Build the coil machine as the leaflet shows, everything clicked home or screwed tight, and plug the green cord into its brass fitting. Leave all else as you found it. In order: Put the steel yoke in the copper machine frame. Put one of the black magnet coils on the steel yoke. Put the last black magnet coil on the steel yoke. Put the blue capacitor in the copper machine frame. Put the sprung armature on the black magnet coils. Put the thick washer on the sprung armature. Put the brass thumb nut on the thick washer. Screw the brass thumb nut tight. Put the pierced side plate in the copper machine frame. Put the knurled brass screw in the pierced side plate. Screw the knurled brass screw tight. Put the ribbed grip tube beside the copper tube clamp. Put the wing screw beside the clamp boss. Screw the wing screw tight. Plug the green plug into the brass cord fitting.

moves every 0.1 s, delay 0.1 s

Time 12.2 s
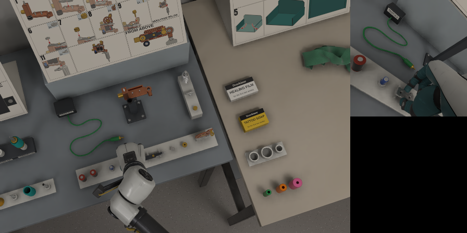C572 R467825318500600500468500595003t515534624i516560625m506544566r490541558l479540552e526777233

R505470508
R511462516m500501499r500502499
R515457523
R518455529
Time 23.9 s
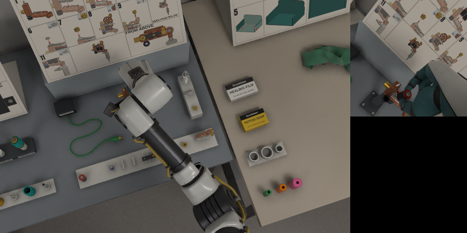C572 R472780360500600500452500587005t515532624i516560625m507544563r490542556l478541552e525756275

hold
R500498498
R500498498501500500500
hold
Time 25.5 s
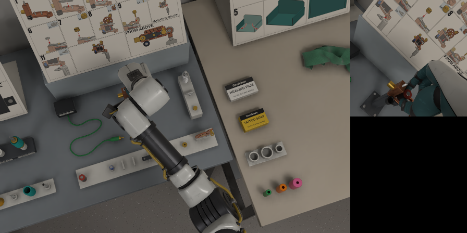C572 R472784361500600501452500588005t515533624i516561625m507544563r490542556l478541552e525757274

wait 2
R500498498t501508498i501492498m500501500r500501500l500500499
R500497498t500503499i500497499l500500499
Rt500499500i500501500m500499500r500499500l500500501
R500495498t500497500i500503500m500499500r500499500l500500501
R500488498t500497500i500503500
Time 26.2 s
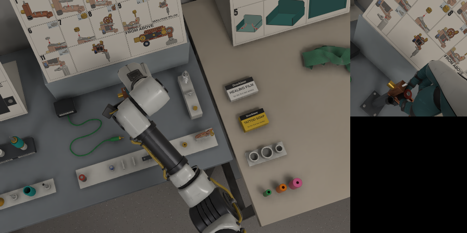C572 R472784361500600500452500588008t515531624i515563625m507544563r490542556l478541552e525757274

R498479498t500499500i500499500
R491472496500498500500t500496500i500503500m500500502r500500501l501500501
R482470492500495500500t500496500i500504500m500500506r500498503l501499504
R473475486500492500500t500496500m500500505r500499506
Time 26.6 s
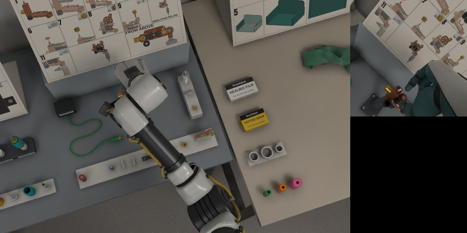C572 R468775359500600500450500586013t515527624i515566625m507543565r490541558l478541553e522755276

R468482481500490500500m499500506r500499504l500500503
R466496472500488500500t501498500i500501500m499500503r500500503l500500503
R467509464500488500500r500500502l500500502
R470523458500489500500t500499501m500500502r500500502
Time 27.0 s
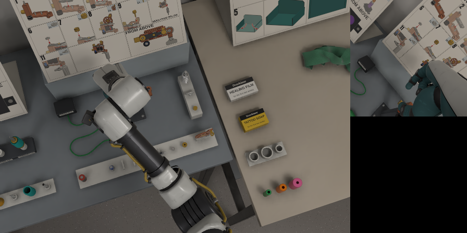C572 R455773350500600500437500578017t515525624i515569625m506543570r490540563l478540557e514756271

R474530456500490500500m500500502r500500502l500500501
R477535456500490500500m500500502r500500502
R478537456500491500500m500500502r500500502
R478537457500491500500m500500502l501499502
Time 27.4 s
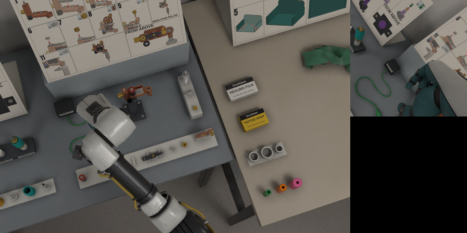C572 R446787333500600501427500569017t515524625i515569625m506543572r490540565l478540558e510765258

R479538457500491500500
R480538458500491500500l500499501
R481540457499491500500
R483537461500491500500
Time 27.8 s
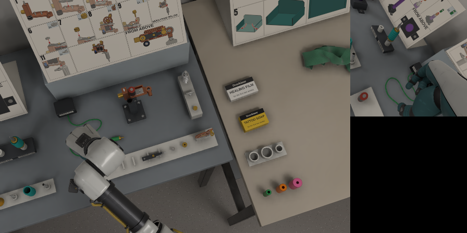C572 R437803316501600500419500559017t515524625i515569625m506543574r490540566l478539560e507770243

R486535466500492500500
R490529476500495501500l501500500
R494522486500497501500
R498512494
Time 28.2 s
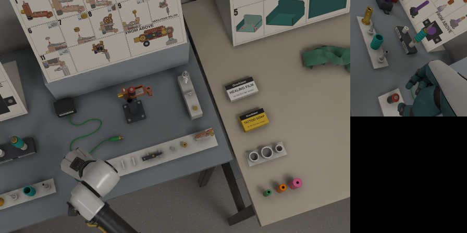C572 R433815306500600500415500552017t515524625i515569625m506543574r490540566l479539560e506772235

R499504497
hold
hold
hold
R500505499
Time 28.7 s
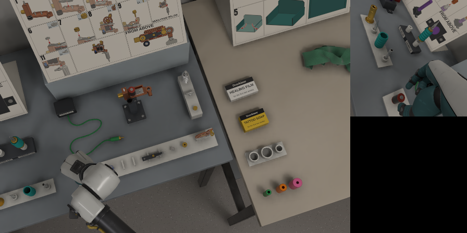C572 R433817306500600500415500552017t515524625i515569625m506543574r490540566l479539560e506772234

R500512500
R501517500
R500514499
R500509498
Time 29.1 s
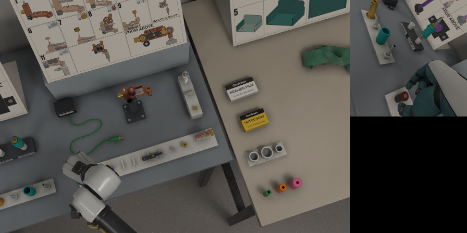C572 R433823306500600500415500552017t515524625i515569625m506543574r490540566l479539560e506772235

hold
hold
Rt500506500i500496500
hold
R500498499t500506500
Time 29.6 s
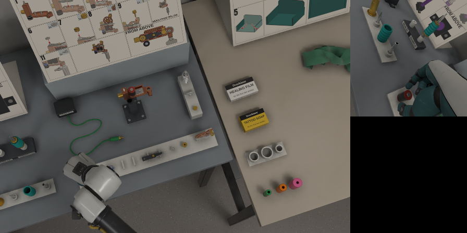C572 R433824306500600500415500552013t515527625i516567625m506543574r490540566l479539560e507772235

Rt500505500i500496500
Rt500505500i500496500
Rt500505500i500496500
Rt500501500
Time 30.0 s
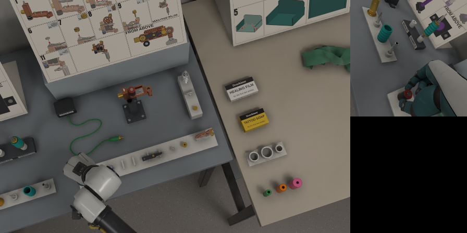C572 R433824306500600500415500552006t515533625i516564625m506543574r490540566l479539560e507772235

Rt500505498i500495499
Rt501510496i501491497m500500498r500500498l500500498
Rt501514495i502488496m500500497r500500497
Ri502488496m500500497l501500497
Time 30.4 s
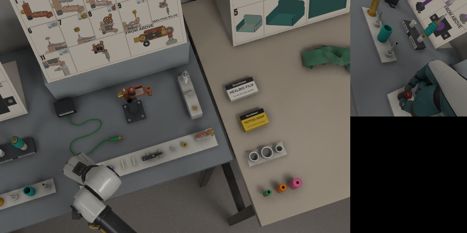C572 R433824306500600500415500552004t515534624i515562625m506543573r490540565l479539559e507772235

Ri502488496m500500497r500500497
Rm500500497r500500497l501500497
Rm500500497
Rm500500497r500500497l500500498
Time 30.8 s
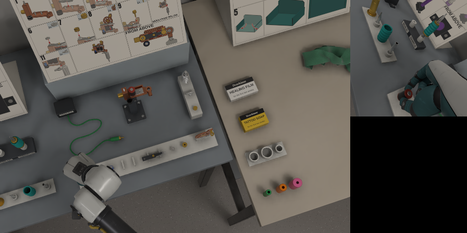C572 R433824306500600500415500552004t515534624i516562625m506543569r491540561l480539555e507772235

Rm500500497l500500498
R500495499m500500497r499500497l500500498
R500490499
R504483502500501500500m500501498r499501498l500501498
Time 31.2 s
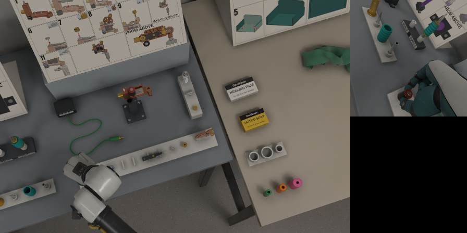C572 R433823306500600500415500552004t515534624i516562625m506543565r490540558l479539553e507772235

R511476507500502500500
R522470515500504500500
R532467522500506500500m500501499r500502499l500501499
R540467527500507499500
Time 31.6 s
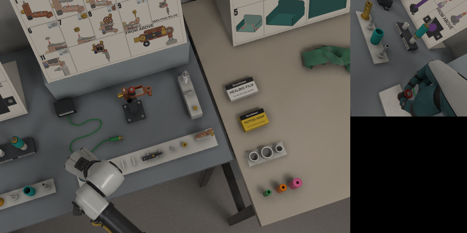C572 R438814310500600500417500555004t515534624i516562625m506544564r490540557l479540552e512773239

R542467529500508499500
R541467530501508500500
R541468530501508500500
R541469530500508500500
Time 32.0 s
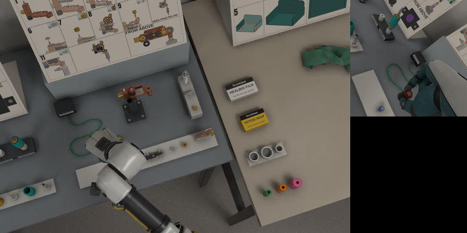C572 R455801322500600501423499564004t515534624i516562625m506545563r490542556l478541551e526772250

R541468531500508500500
R540468531500508500500
R540468532500508499500
R537469534500508499500
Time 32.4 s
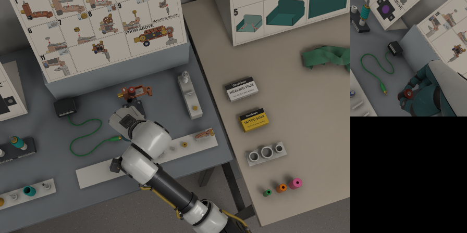C572 R471789335500600501431499572004t515534624i516562625m506545563r490542556l478541551e542765264

R532471537500509500500
R521475538500510500500
R507482536500511500500
R493490532500510500500
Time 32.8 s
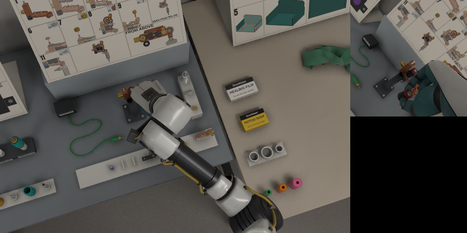C572 R483779350500600500440500580004t515534624i516562625m506545563r490542556l478541551e546756274

R484496528500510500500
R483502522500508500500
R486507514500505500500
R492508507501503500500
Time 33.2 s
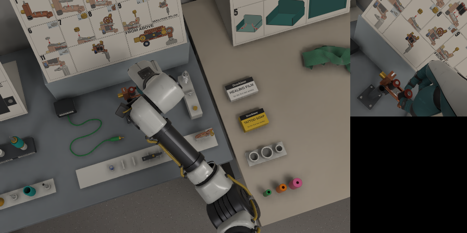C572 R478779361500600499451501587004t515534624i516562625m506545563r490542556l478541551e531755277

hold
hold
hold
hold
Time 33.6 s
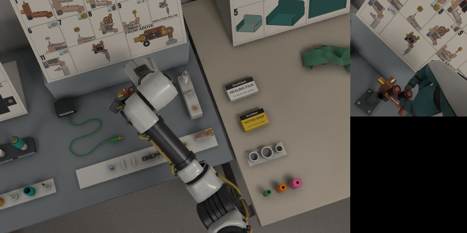C572 R476781362500600500452500588004t515534624i516562625m506545563r490542556l478541551e530755276

hold
R500500497502500500500
R501501496503500501500
R501503496503500501500
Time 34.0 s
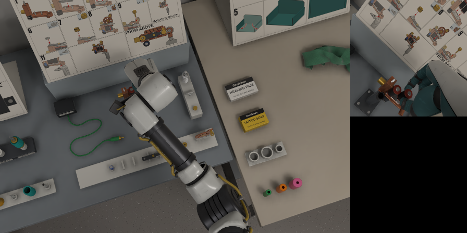C572 R476781362500600502452498588004t515534624i516562625m506545563r490542556l478541551e531756275

R501503497
R500503498
R500503499
R500503499
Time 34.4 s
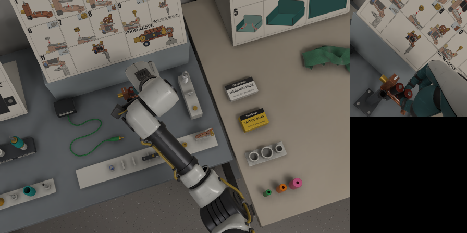C572 R476783362499600503452497588004t515534624i516562625m506545563r490542556l478541551e531757274

R500503498
R500502498
Rt502511497i502487496r500501500
hold
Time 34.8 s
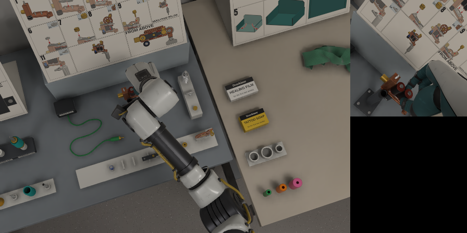C572 R476784362499600504452496588005t515534624i516562625m506545563r490543556l478541551e531758274

hold
R500499498t501506498i501494498
R500498498t500501500i500501500r500499500
R500498498t500498500i500502500
R500496498t500496500i500504500
R500488499t500496500
R500480498500499500500t500499500i500499500
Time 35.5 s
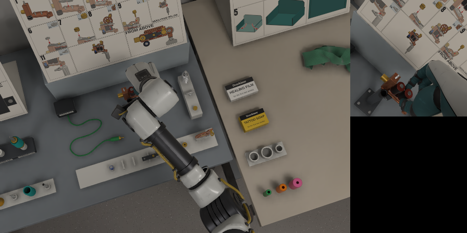C572 R476784362499600503452497588009t515531624i516566625m506545563r490542556l478541551e532757274

R500477494501497500500t500498500m500499504r500498502l501498502
R501481489502494499500i499499500m500498507r500499506l500498505
R502487480503489498500m500499507r500499505l500499504
R503491473504484498500l500500503
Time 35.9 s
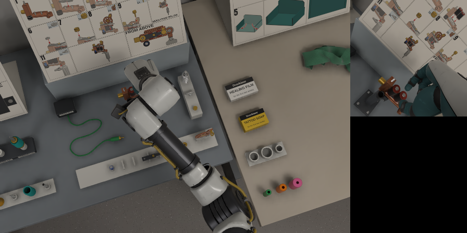C572 R477776359500600505448495585010t515529624i516565625m506543568r490540560l478539554e535757275

R503496469504481498500m500501504r500500502l500501503
R501499468504480498500m500500502r500500502
R498503468504479498500m500500502r500500502l500500502
R495508468504479497500m500500502r500500502
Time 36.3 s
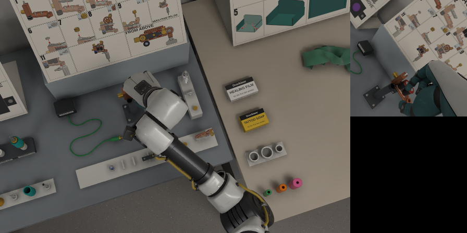C572 R477776348501599511428493569011t515529624i515566625m507544572r490540563l478540557e547758272

R491514469504480497500r500500502l501500501
R486518470504480498500r500500502l501500501
R483523471504480498500
R482526472504480497500l500499501
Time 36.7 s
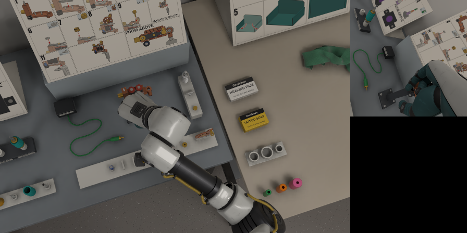C572 R474782336500598518411492545011t515529624i515566625m507544574r490540565l479540559e549763265

R480529473504480497500
R480530474504480497500
R480531475504480497500
R480531476504480498500
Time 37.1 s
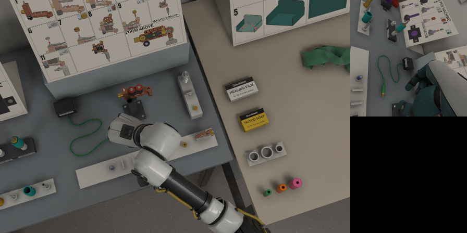C572 R466794326499597523402494519011t515529624i515566625m507544574r490540566l479539560e543769256

R480531477504480498500
R481530478504480498500
R482529479504482497500
R484528482504484498500
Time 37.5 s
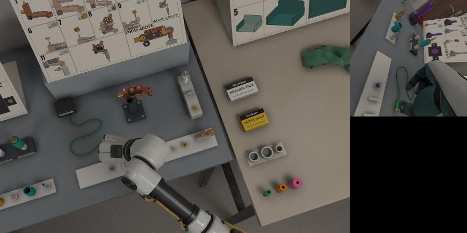C572 R458807318495596528400497491011t515529624i515566625m507544574r490540566l479539560e535773249

R488525487503488499500
R493521492502493499500
R497512496
R499504498500499500500
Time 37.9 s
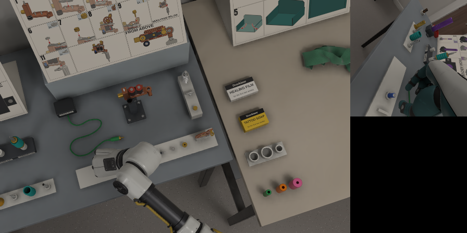C572 R454817313493595530403500477011t515529624i515566625m507544574r490540566l479539560e531774246

hold
hold
R500503499
R500508500
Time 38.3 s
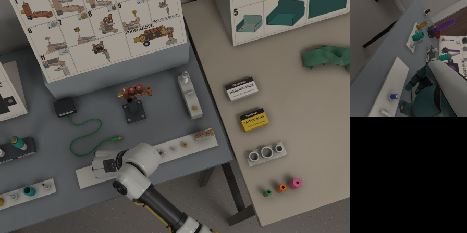C572 R454817313493595530403500477011t515529624i515566625m507544574r490540566l479539560e531774246

R500512500
R500511500
R500510499
R500508499
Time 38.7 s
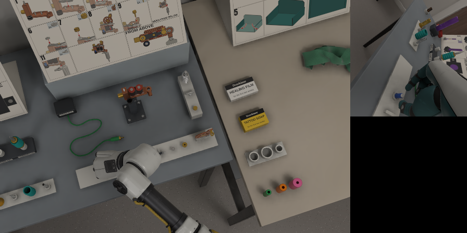C572 R454822314493595530403500477011t515529624i515566625m507544574r490540566l479539560e530774246

R500505498
hold
hold
Rt500504500i500496500
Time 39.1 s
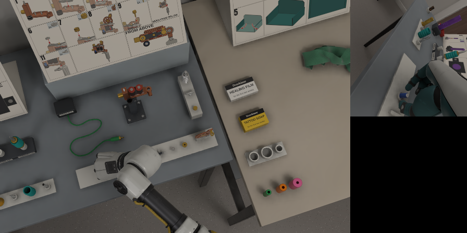C572 R454824313493595530403500477011t515529624i515566625m507544574r490540566l479539560e530774246

hold
Rt500504500i500495500
Rt500504500i501495500
Ri501495500
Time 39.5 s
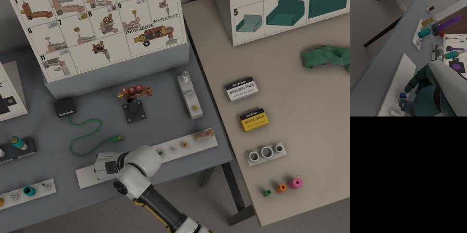C572 R454824313493595530403500477004t515533624i516560625m507544574r490540566l479539560e530774246

Rt500503500i501495500
Rt500504500i500495500
Rt500501499i500498499
Rt501506498i501494498m500500499r500500499l500500499
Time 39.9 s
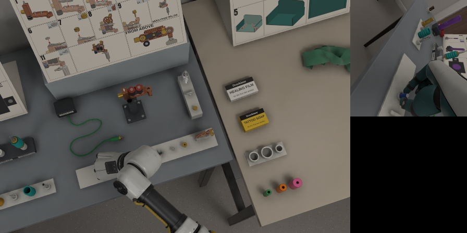C572 R454824313493595530403500477000t515535625i516557626m507544574r490540566l479539560e530774246

Rt501510497i502490496m500500497r500500497l501500497
Rt501511496i502490496
Rt501511497i502489496m500500497r500500497l501501497
Rm500500497r500500497l501501497
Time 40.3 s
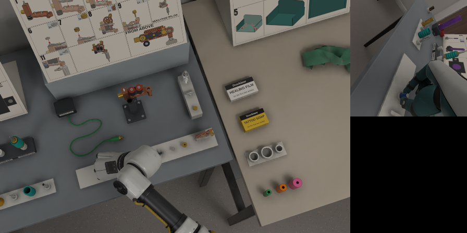C572 R454824313493595530403500477000t515536624i517556625m507544571r490540563l479539557e530774246

Rm500500497
Rm500500497r500500497l500500498
hold
R500495499m500500497r499501497l500500498
R500489499
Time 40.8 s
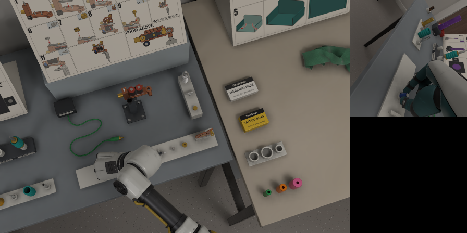C572 R454824313493595530403500477000t515537624i517556625m507544567r491540559l479540554e530774246

R501479503
R504470509500499500500m500500497r500501499l500501499
R508461518
R511456525500498500500
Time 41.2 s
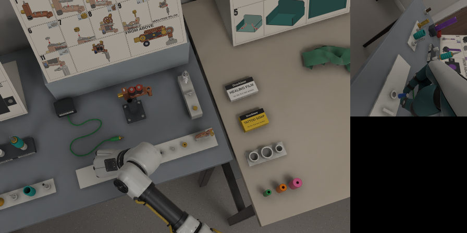C572 R455816316492595530403500476000t515537624i517556625m507544564r490541557l479541552e533772250

R514454531500498500500m500501499r500501499l500501499
R515454534500498499500
R516456536500498500500
R515458537500497500500
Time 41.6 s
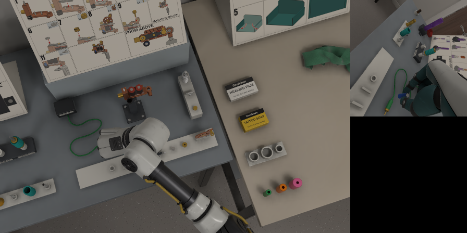C572 R461798329492595530404500474000t515537624i517556625m507545562r490542556l478542551e538764265

R515462539500497500500
R514467540
R513474539500498500500t503510496r499501500
R510482532
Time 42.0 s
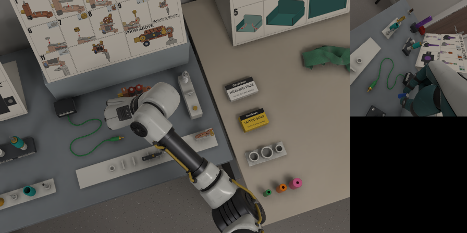C572 R467785345491595530404500470000t515537624i517556625m507545562r490542556l478542551e537753278

R507490525500498500500
R505499515
R503503507
R501502502
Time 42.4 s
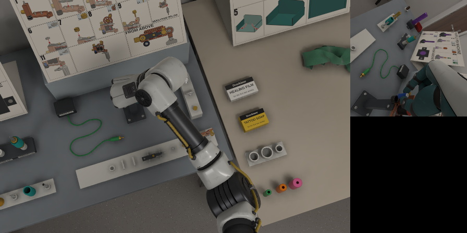C572 R469782354490595529405500468000t516536624i517556625m507545562r489543556l478542551e534749283

hold
hold
hold
R500499499
R501500499499500501500
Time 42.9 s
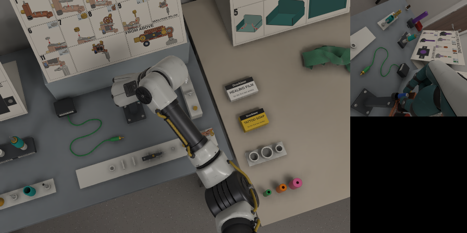C572 R469783355490595529405500468000t516536624i517556625m507545562r489543556l478542551e534749283

R501500499498500502500
R501500499498500503500
R501500499
R501502499
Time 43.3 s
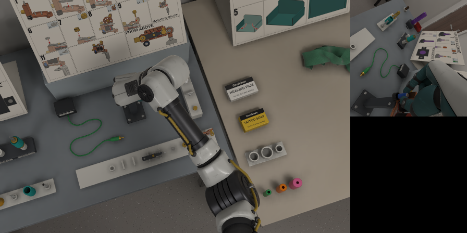C572 R469784355488596527405497468000t516536624i517556625m507545562r489543556l478542551e535748283

R500503498
R500504498
R500503498
hold
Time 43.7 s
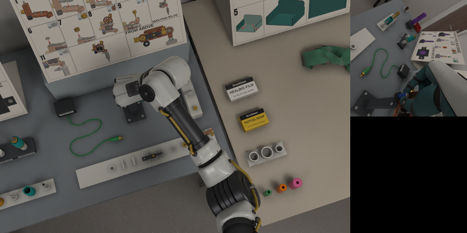C572 R469786355487596527405496468000t516537623i517556625m507545562r489543556l478542551e534749283

hold
hold
Rt501508498i501492497
Rt500503499i500497499
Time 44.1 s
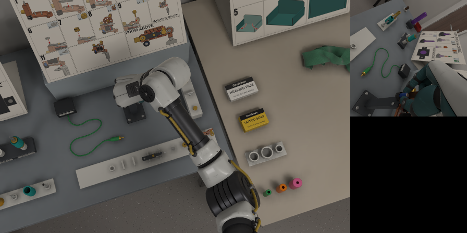C572 R469786355487596527405496468000t516536624i517556625m507545562r489543556l478542551e534749283

Rt500499500i500501500
Rt500497500i500503500
Ri500503500
hold
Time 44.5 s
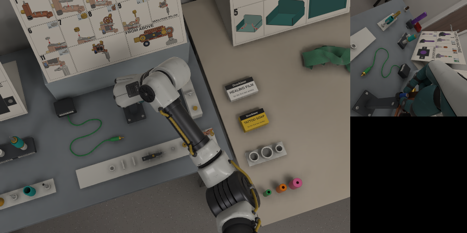C572 R470786355487596527405496468003t516534624i517559625m507545562r489543556l478542551e534749283

Ri499502500m500499503r500499502l500499502
R500494499t500499500i499502500m500499504r501497504l500499503
R500489498m500499508r500498506l501498506
R498487497501500499500t499498501r500499503l500499504
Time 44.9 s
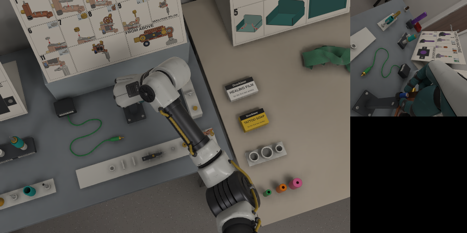C572 R470785355487596527405496468005t516533624i516561625m507544566r490541559l478541553e535748283

R497489496503500497500m500500503r500500502l500500503
R497493497m499500502r500500502l500500502
Rm499500502
R500498498r500500502
